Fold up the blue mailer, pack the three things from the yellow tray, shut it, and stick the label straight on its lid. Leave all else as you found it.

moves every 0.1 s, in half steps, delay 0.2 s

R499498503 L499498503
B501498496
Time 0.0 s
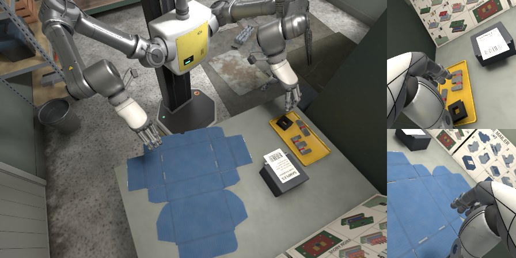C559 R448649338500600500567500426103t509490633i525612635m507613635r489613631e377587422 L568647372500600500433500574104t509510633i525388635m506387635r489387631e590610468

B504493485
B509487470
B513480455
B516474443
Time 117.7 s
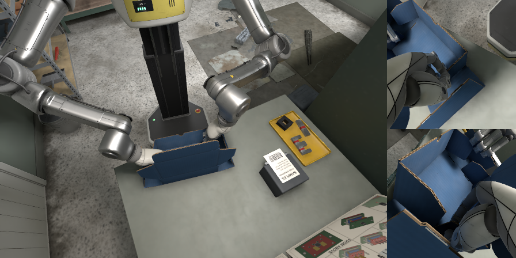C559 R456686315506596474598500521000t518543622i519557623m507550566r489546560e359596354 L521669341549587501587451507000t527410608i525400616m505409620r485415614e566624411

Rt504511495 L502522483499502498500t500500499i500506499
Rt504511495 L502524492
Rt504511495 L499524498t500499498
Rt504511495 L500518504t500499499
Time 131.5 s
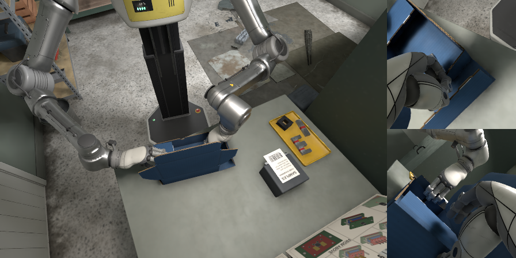C559 R459672316563576488577439519057t512512634i524586635m506585635r489583631e351618372 L522674336548588499588453506000t526416611i522406614m505409620r486415614e564624410

R503500501496500509500t500507500i500496500m500496500r500496500 Li503504500
R504500503495500512500t500507499i500496499m500496499r500496500 Li503505500
R504502503497502511500t500507499i500496499m500496499r500496500 Li503506500
R505502502497502511500t500507499i500496500m500496500r500496500 Li503507499
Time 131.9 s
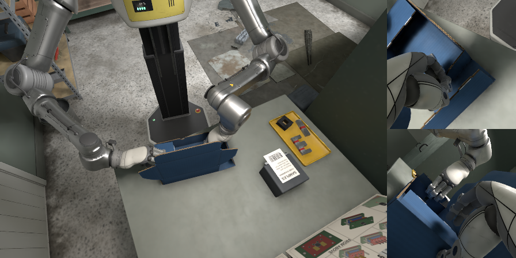C559 R459672316559580485581444521047t513516634i524580635m506579635r489578631e350615370 L522674336548588499588453506000t526416611i522407613m505409620r486416614e564624410

R505502502495500512500t500503500i500503501m500504501r500506500 Li502502500
R505502502495500512500 Li501499501m500500499
R504502503496502509500t500503500 Li501498501r498497501
R503502501496502509500 Li502500501
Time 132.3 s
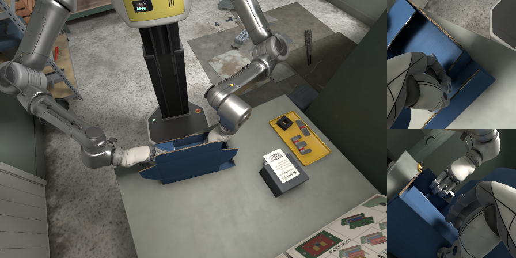C559 R460673316553583483584451522045t513518634i524579635m506579635r489578632e350610367 L522674336548588499588453506000t526417612i522407613m505409620r486416614e564624410

R503502501495500512500t500502500i500497500m500498500r500497500 Li502502500m499500500
R505504502495500516500t501507500m500498500r500494500 Li503503500m499500501r498497502
R506506503492500520500t501509499i500496499r500494500e515442460 Li503505500
R505506502492500520500t501509499i500496499m500498499r500495500 Li503506500m500500501
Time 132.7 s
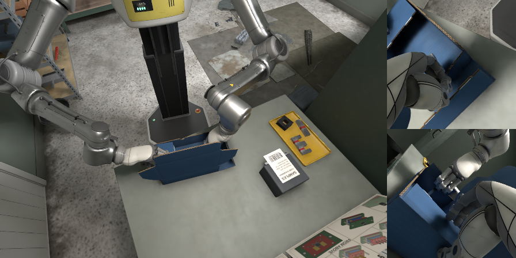C559 R460674316545587480589460523044t513519634i524579636m506580635r489579631e350604363 L521674336548588498588453506000t526416611i522406613m505409619r486415614e564624410

R505508502492500520500t501508499e534420448 Li503507500
R505508502493502522500t500507499m500498500e543414448 Li502502500
R504508500493502522500t500507499i500498500e540434461 Li501499501
R507508505494500519500t500507499i500496500m500498500r500499500e520488487 Li501498501
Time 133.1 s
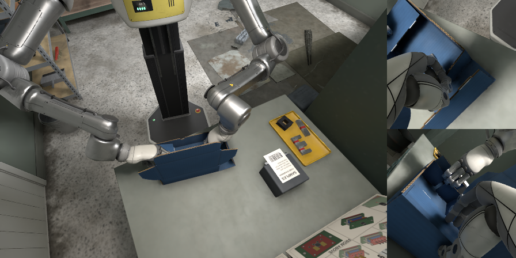C559 R459676316531591474594474524037t514524634i524577635m506578635r489574631e355587353 L521674336548588498588452506000t526417612i522407613m505409620r486415614e564624410

R508510507492498520500t500508499i500495500m500497500r500498500e504532507 Li501500501
R507512505492500520500t500510498i500495499e500548513 Li502501500
R506514503493502522500t500512498i500495499m500497500r500498500e508536507 Li503503500
R506512503495502516500t500513498i500495499m500497499r500498500e511526503 Li503504500
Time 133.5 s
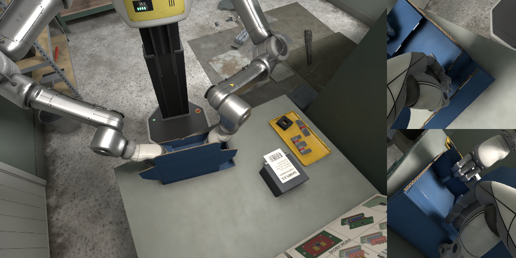C559 R459677316520593471596487525033t514525634i524574635m506576635r489573631e357589353 L522674336548588498588453506000t526416611i521406613m505409620r485415614e564624410

Rt500514497i500495499m500497499e507514501 Li503505500
R504520503496500502500t500515497i500494499m500497499r500498500 Li503507500r499497501
R501536502495498503500t500516497 Lt501497498i503508499
R501546502495500503500t500518496i499495499m500498500 Lt501496497i502501501
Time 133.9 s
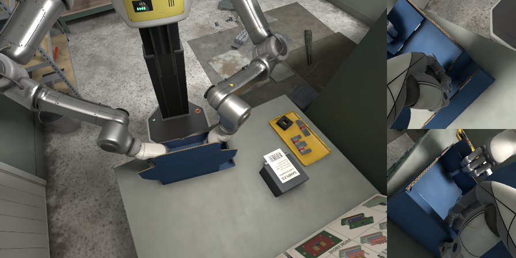C559 R459678316511594467597497524028t515527633i525571634m506572634r489571631e358593354 L521674336548588498588453507000t526417611i522407613m505409620r485416614e564624410

R501546502495500503500t500518495i499496499m500497500r500498500 Lt501496497i501499501
R501534502t500519495i499495499m500497500 Li501498501
Rt500519495i500493499r500498500 Lt501497497i502500500
R501516502501500502500t502520494i500491498m500498499 Lt501497497i502502500
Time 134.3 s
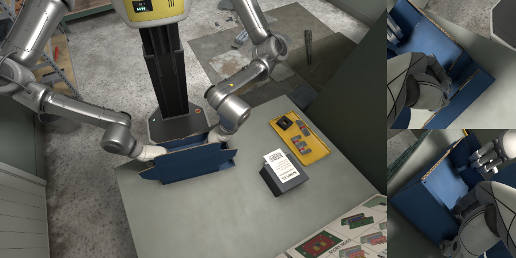C559 R458685315510593464597499525022t515531633i524569634m506569634r489569631e358598356 L521674336548588498588452507000t526417612i522406614m505409620r486415614e564624410

R498516501t502521494 Li503503500
Rt502522493i499490497m500498499 Li503504500
R498516501t502523493i499489497 Li503506500
R496516502t502524492m500497499 Li503507500
